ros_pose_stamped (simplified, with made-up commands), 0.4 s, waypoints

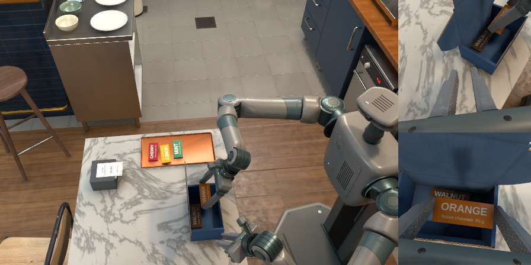R 670 -76 121, 49 -8 -87, -15 -99 1, 109. L 668 172 203, 35 -53 -77, -83 -55 0, 24. Base. Camera 870 715 1439, -15 -64 -75, -97 23 -1
right_pose: {position: {x: 0.6699, y: -0.0764, z: 0.1215}, orientation: {x: 0.964, y: -0.071, z: 0.256, w: 0.022}}
right_gripper: {position: 0.1095}
left_pose: {position: {x: 0.6679, y: 0.1715, z: 0.2030}, orientation: {x: 0.829, y: -0.444, z: 0.300, w: 0.161}}
left_gripper: {position: 0.0237}
base: {forward: 0.0000, left: 0.0000, turn_left: 0.000}

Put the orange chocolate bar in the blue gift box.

right_pose: {position: {x: 0.6699, y: -0.0355, z: 0.1210}, orientation: {x: 0.964, y: -0.071, z: 0.257, w: 0.020}}
right_gripper: {position: 0.1064}
left_pose: {position: {x: 0.6678, y: 0.1718, z: 0.2033}, orientation: {x: 0.829, y: -0.444, z: 0.300, w: 0.161}}
base: {forward: 0.0000, left: 0.0001, turn_left: 0.000}
